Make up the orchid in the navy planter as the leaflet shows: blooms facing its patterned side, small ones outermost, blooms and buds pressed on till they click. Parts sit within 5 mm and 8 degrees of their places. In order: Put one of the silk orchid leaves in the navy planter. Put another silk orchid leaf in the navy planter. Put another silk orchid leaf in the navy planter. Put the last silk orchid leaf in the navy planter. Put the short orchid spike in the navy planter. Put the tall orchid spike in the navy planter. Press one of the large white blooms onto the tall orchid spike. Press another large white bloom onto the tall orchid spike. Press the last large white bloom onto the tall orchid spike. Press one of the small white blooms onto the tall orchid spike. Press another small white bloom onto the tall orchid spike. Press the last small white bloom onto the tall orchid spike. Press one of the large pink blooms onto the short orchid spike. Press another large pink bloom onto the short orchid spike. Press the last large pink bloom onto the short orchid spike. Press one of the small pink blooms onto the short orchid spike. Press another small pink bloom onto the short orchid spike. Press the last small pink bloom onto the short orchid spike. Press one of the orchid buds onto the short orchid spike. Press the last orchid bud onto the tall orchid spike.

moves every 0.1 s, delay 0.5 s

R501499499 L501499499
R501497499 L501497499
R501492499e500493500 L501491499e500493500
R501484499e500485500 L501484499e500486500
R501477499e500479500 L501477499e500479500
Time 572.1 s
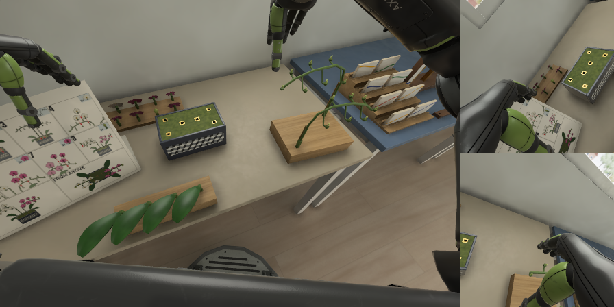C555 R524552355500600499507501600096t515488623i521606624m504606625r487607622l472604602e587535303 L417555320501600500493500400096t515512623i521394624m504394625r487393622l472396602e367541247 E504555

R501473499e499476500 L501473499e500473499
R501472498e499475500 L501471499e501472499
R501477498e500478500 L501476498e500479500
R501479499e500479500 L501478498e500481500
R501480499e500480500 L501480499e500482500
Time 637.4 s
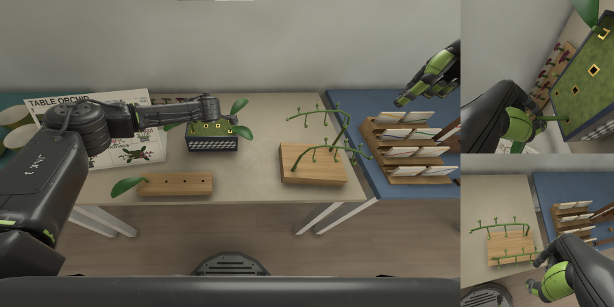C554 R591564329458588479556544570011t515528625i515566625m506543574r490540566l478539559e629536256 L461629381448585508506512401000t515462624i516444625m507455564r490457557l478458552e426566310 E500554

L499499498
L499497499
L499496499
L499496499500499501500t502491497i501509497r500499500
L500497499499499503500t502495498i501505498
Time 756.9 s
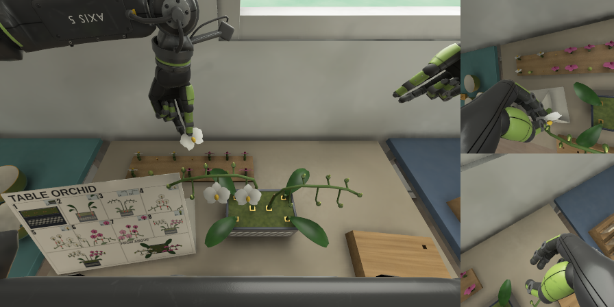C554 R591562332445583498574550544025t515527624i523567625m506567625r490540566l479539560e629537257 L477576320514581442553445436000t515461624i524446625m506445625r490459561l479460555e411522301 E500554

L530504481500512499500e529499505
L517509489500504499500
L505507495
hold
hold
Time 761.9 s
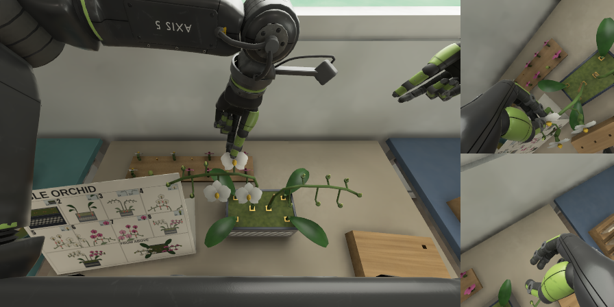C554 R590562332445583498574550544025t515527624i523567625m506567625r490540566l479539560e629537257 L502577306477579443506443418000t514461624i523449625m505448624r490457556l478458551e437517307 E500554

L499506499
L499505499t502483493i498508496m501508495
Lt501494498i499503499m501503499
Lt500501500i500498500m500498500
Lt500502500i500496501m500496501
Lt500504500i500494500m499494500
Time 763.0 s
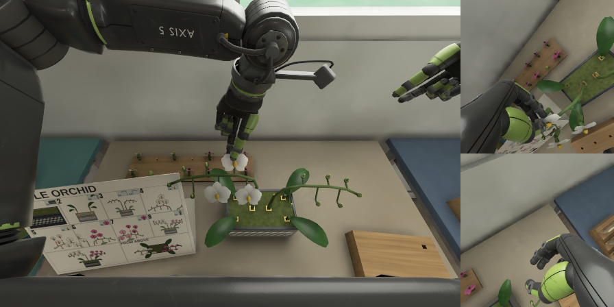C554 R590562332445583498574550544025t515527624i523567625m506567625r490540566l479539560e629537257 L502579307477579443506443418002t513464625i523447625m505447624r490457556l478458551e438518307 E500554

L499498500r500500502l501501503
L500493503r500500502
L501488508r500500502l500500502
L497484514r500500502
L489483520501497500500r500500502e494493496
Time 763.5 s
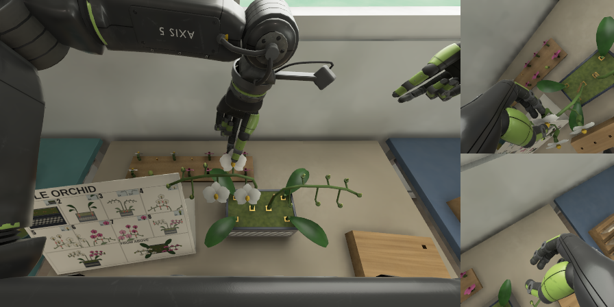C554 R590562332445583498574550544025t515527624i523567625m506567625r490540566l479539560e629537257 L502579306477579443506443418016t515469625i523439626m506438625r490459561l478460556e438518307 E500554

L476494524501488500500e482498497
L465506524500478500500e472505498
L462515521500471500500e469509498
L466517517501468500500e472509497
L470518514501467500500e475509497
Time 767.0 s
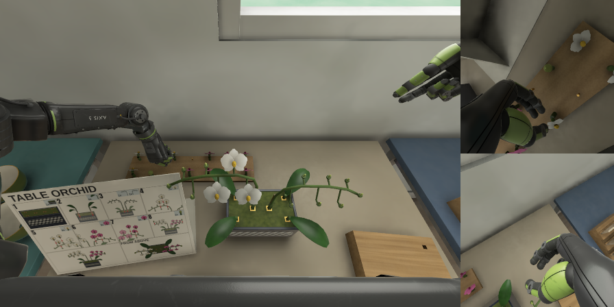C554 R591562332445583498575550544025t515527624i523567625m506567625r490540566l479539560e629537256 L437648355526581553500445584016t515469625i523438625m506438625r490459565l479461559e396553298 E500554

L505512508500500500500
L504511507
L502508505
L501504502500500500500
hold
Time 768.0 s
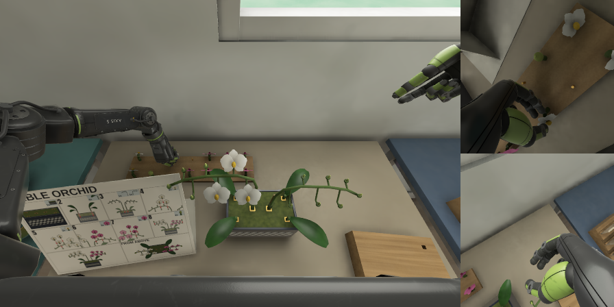C554 R591562332445583498574550544025t515527624i523567625m506567625r490540566l479539560e629537256 L440655360526581552501446584016t515469625i523438625m506438625r490459565l479461559e403560302 E500554

Lt500494500i500505500m500505500
Lt500498500i500501500m500505500
Lt500495498i500503498m500501499
Lt501493497i499504498m500501498r500500498l500499498
Lr500500497l501500497
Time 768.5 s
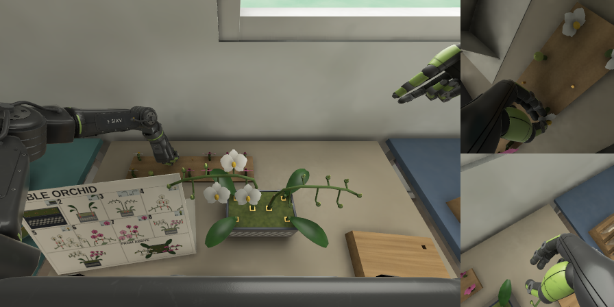C554 R591562332445583498574550544025t515527624i523567625m506567625r490540566l479539560e629537256 L440656360526582552501446584005t515463625i523443626m506443625r490459565l479461559e403560302 E500554

hold
Lr500500497l500499498
L500494500
L500489500
L499486499
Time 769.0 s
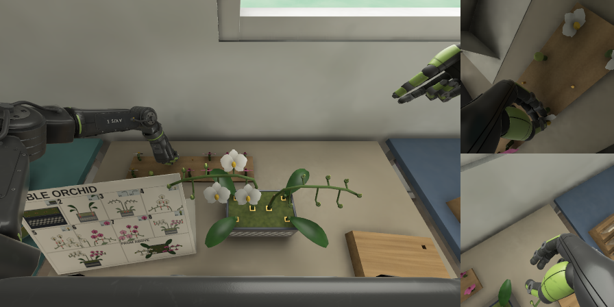C554 R591562332445583498574550544025t515527624i523567625m506567625r490540566l479539560e629537257 L440655360526582552501446584001t515461625i524444626m506445625r490459565l478461559e403560302 E500554

L499487499
L499492499
L499496499
hold
hold
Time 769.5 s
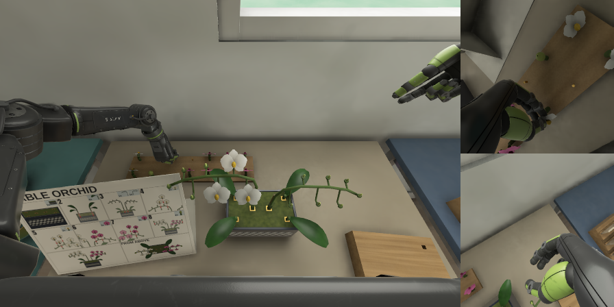C554 R591562332445583498574550544025t515527624i523567625m506567625r490540566l479539560e629537256 L440653360526582552501446584000t515460624i524445626m506445625r490459561l478460556e403559302 E500554

L501491497
L502480494500502500500
L504467489500510500500
L505458485500519500500
L506457485500527500500
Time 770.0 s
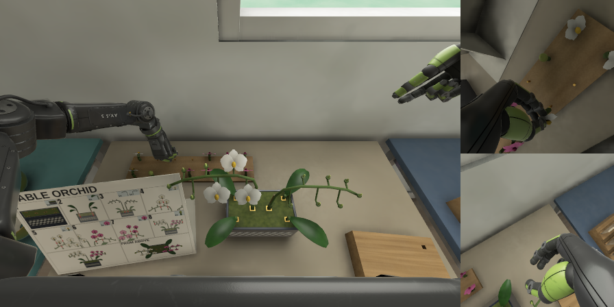C554 R591562332445583498574550544025t515527624i523567625m506567625r490540566l479539560e629537256 L440650360526582552501446584000t515460624i524445625m506445625r490459561l478460556e401557301 E500554

L505461486499532500500
L505465486499534500500
L506465486500534500500e500482498
L507465486500534500500e501482498
L508466485499534500500t500496499l501500499e502483498
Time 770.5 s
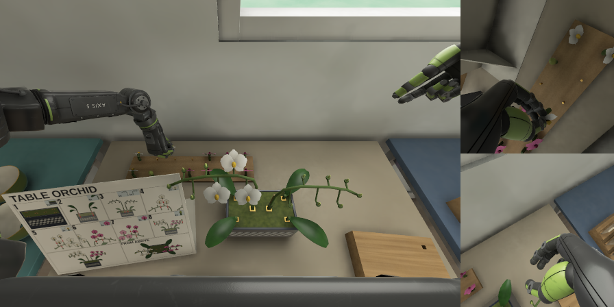C554 R591562332445583498574550544025t515527624i523567625m506567625r490540566l479539560e629537256 L443635355535581546517446583000t515460624i524445625m506445625r490459561l478460556e397549299 E500554

L509466484499534500500
L510467483500534500500
L510467482500534500500
L511468481500534500500
L512469480500534500500
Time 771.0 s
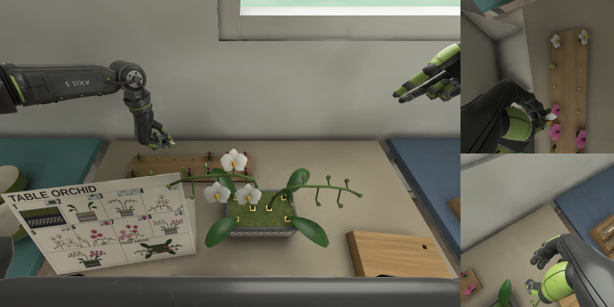C554 R591562332445583498574550544025t515527624i523567625m506567625r490540566l479539560e629537257 L447616347555582516563447557000t515460624i524445625m506445625r490459561l478460556e395538296 E500554

L512470479500534500500e506484499
L513471478500534500500e507483499
L514472477500534500500
L515473476500534500500
L515474474499533500500
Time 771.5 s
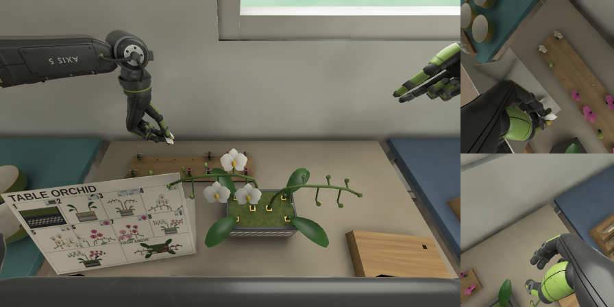C554 R591562332445583498574550544025t515527624i523567625m506567625r490540566l479539560e629537257 L453598336553582480584447509000t515460624i523446625m506445625r490459561l479460555e396530295 E500554

L516477472499533500500
L517479471500534500500e509486500
L518482469500534500500
L519485467500534500500
L519491465500534499500
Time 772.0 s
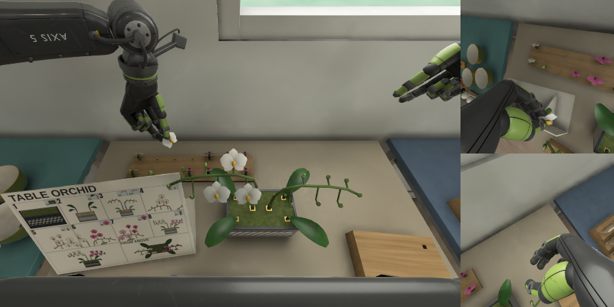C554 R591562332445583498574550544025t515527624i523567625m506567625r490540566l479539560e629537257 L460584323531583453574448457000t515460624i523446625m506445625r490459561l479460555e398522294 E500554

L520498464500533499500
L520511463500527500500e518496509
L518522464500520500500e521499511
L512524475499511499500e516504511
L505520487499504499500
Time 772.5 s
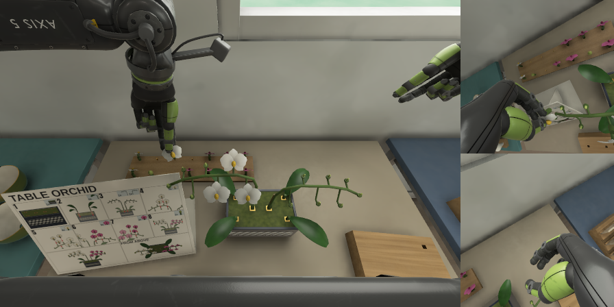C554 R591562332445583498574550544025t515527624i523567625m506567625r490540566l479539560e629537257 L468574307496583444534449421000t515460624i523446625m506445625r490459561l479460555e403516294 E500554

L500511495
hold
hold
L499499499
hold
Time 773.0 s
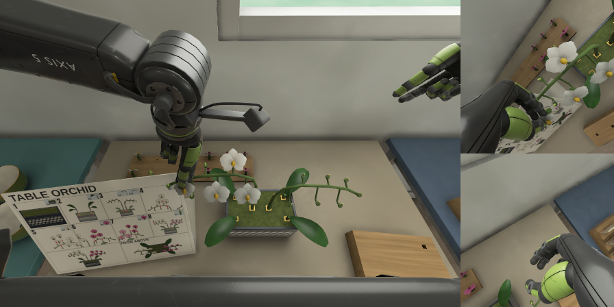C554 R590562332445583498574550544025t515527624i523567625m506567625r490540566l479539560e629537257 L476583291475583449502448414000t515460624i523446625m506445625r490459561l479460555e412515299 E500554

L500501500500499500500
L500503501500498501500
L500504501501498501500
L500503501501498501500
L499503500
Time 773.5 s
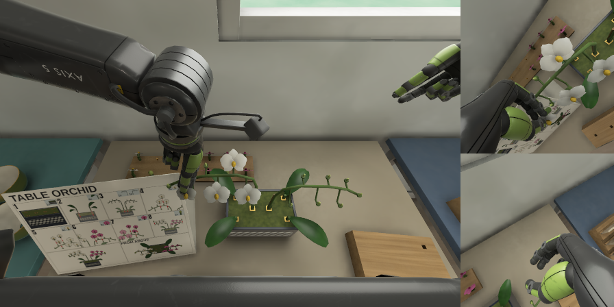C554 R591562332445583498574550544025t515527624i523567625m506567625r490540566l479539560e629537257 L477585291476583449502448415000t515460624i523446625m506445625r490459561l479460555e413516300 E500554

L498504499
L497504499
L497504499
L498506499
L499507499
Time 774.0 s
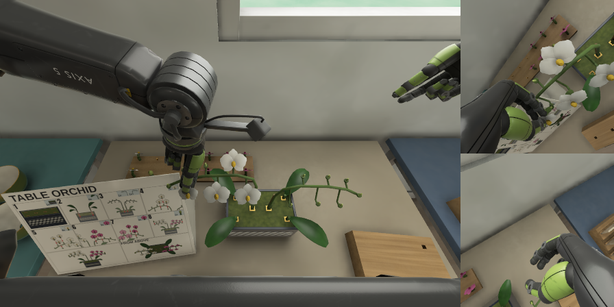C554 R591562332445583498574550544025t515527624i523567625m506567625r490540566l479539560e629537257 L477587291476583449506449414000t515460624i523446625m506445625r490459561l479460555e415517301 E500554

L499504498
hold
hold
hold
L499502499t501491497i500504499m500504499
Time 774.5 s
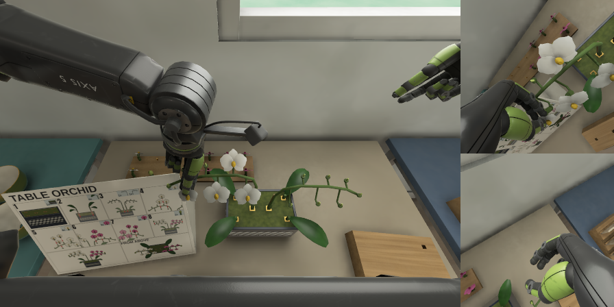C554 R591562332445583498574550544025t515527624i523567625m506567625r490540566l479539560e629537257 L477590292476583449506449414000t515460624i523446625m506445625r490459561l479460555e414518302 E500554

L499504500t502485495i499506498m500506497r500499498l500500499
L499505499t502482493i499507497m500508496l500500498
L500507499t503478491i498507497r500499497
L500509498t504476490i498508497m499507497l500499498
L500510499t505475490m499507497r500499498l500499498
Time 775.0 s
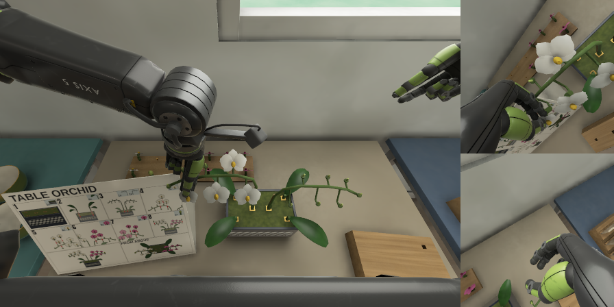C554 R591562332445583498574550544025t515527624i523567625m506567625r490540566l479539560e629537257 L477591291476583449506449414000t515460624i523446625m506445625r490459561l479460555e415519302 E500554

L499511499t505474490i498508497m499507497r500499498
L499510499t506473489l500499499
L500509499
hold
L499504500
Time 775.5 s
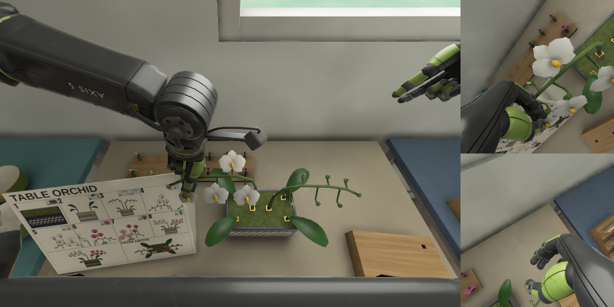C554 R591562332445583498574550544025t515527624i523567625m506567625r490540566l479539560e629537257 L477593292476583449506449414000t512462625i523450624m506449624r490458558l478459553e415520303 E500554

L498499500
L499496500
L499493500500500500500
L500492500500500501500t507476490i499508496m499509495
L501492500
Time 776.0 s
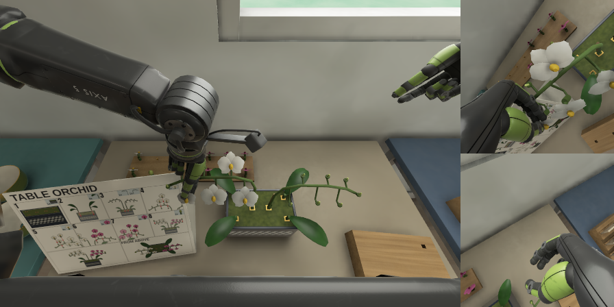C554 R591562332445583498574550544025t515527624i523567625m506567625r490540566l479539560e629537258 L477594292476582449506449414000t508464625i522453623m506450623r490457556l478458551e415521304 E500554

L500493499500500501500t505479492i498511495m499512493
hold
hold
hold
L499503499
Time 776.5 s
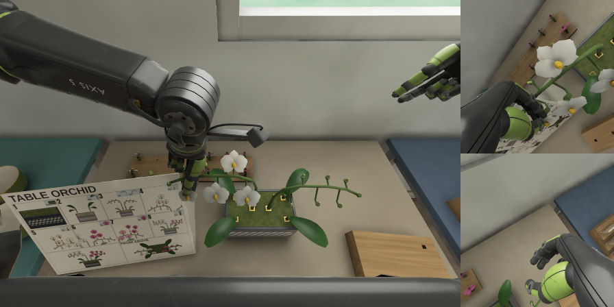C554 R590562332445583498574550544025t515527624i523567625m506567625r490540566l479539560e628537257 L477591292475582449506448415000t511460624i523449625m507446625r490457556l478458551e415520302 E500554

L499506499t503483494i497507497m497508496
Lt501494498i499502499m499503499
L499501499t500501500i500499500m501499500
Lt501503500i501497500m501497500
Lt501504500i501495500m501495500
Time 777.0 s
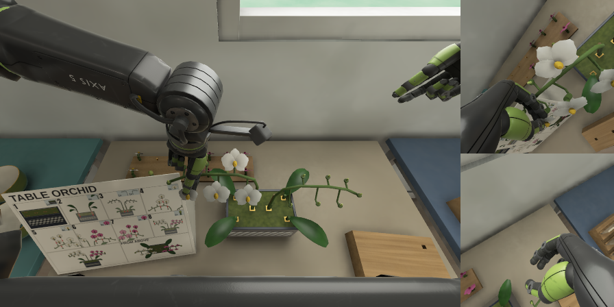C554 R590562332445583498574550544025t515527624i523567625m506567625r490540566l479539560e629537257 L478590292475582449507448415000t511460624i524450624m509447624r490457556l478458551e416519303 E500554

Lt503508499i501490500m500490500r500501502l501502502
Lt504507499i500491501m499493501r500502506l500501503
Lt504504500m498496501r500500505l501502505
L499498500t502500500r500501503l500501503
L501493503m498500500r500500502e502494498
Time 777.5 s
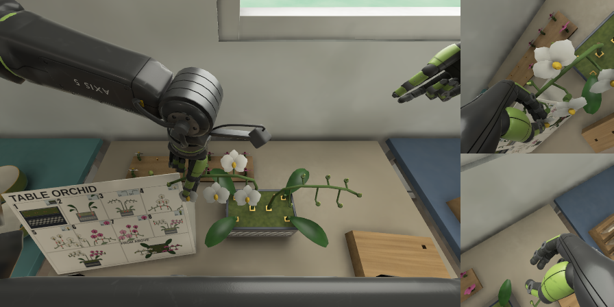C554 R591562332445583498574550544025t515527624i523567625m506567625r490540566l479539560e629537257 L478591292475582448507448415002t510464625i524448624m509445624r490457556l478458551e417520303 E500554

L502487508m499500500r500500502l500500502
L498480513r500500502
L490477519500497500500r500500502
L476483525500488500500r500500502l500500502
L464491528499479500500
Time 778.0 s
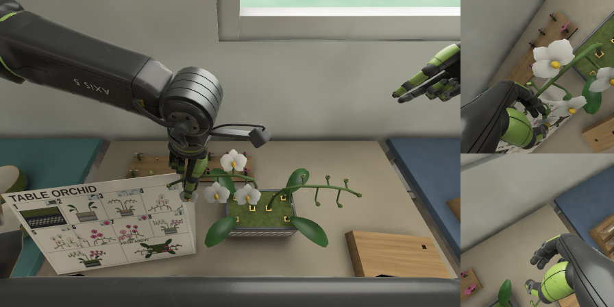C554 R591562332445583498574550544025t515527624i523567625m506567625r490540566l479539560e629537257 L478591292475582448507448415017t515470624i524438625m507438625r490459562l478460556e416520303 E500554

L460500527500472500500r500501501
L462506524500468500500r500501501e472508485
L464510522500466500500l501501501
L466511521500466500500
L466513519501467500500
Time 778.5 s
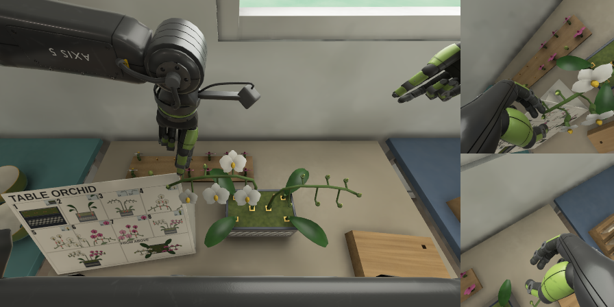C554 R590562332445583498574550544025t515527624i523567625m506567625r490540566l479539560e628537257 L472582302481582446517448416016t515469624i524438625m506438625r490459565l478460558e411517299 E500554

L466516519501467500500
L467517518500467500500
L468518518500466500500e486511490
L469520517501466500500e487510490
L470520516501467500500e488512491
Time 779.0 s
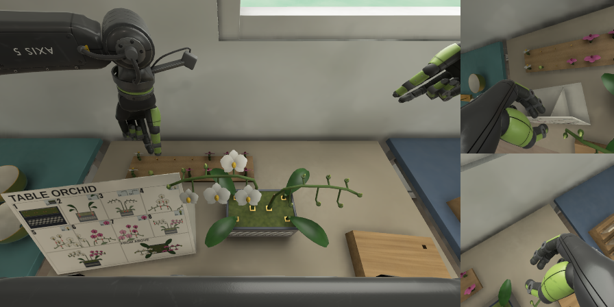C554 R591562332445583498574550544025t515527624i523567625m506567625r490540566l479539560e629537257 L454586315516581444561447441016t515469624i524438625m506438625r490460566l479461560e395522291 E500554

L470521515501467500500e489514492
L471522515501467500500e491512493
L472524514501467500500e493510494
L474524514500467500500e494511495
L475525514500466500500
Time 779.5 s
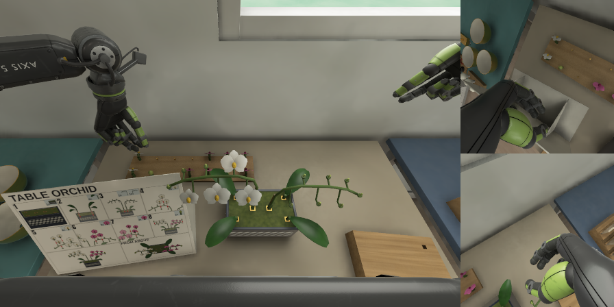C554 R591562332445583498574550544025t515527624i523567625m506567625r490540566l479539560e629537257 L438596326546581465584447487016t515469624i524438625m506438625r490460566l479461560e386530285 E500554

L476525514501466500500
L476526513501467500500
L477527512501467501500
L478528512501466501500
L480529512501466500500
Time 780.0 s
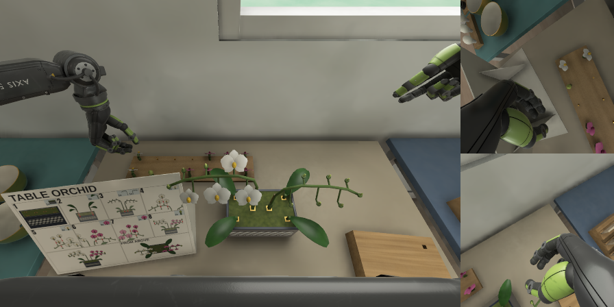C554 R591562332445583498575550544025t515527624i523567625m506567625r490540566l479539560e629537257 L424609336558581499575446538016t515469624i524438625m506438625r490460566l479461560e381536281 E500554

L481530512501467500500e503511506
L481532513501468501500
L482536515501474501500
L483539515500481500500
L488532513500490500500
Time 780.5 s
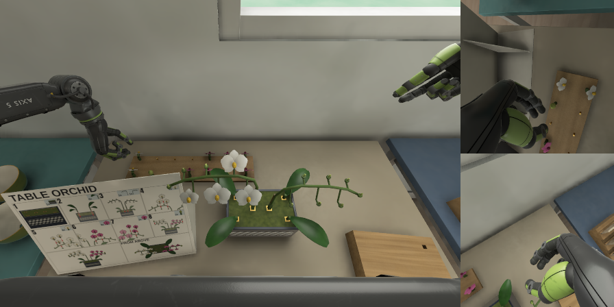C554 R591562332445583498575550544025t515527624i523567625m506567625r490540566l479539560e629537257 L411624345547581534538446575016t515469624i524438625m506438625r490460566l479461560e380543280 E500554

L494522509
L499510504501500500500
hold
hold
hold
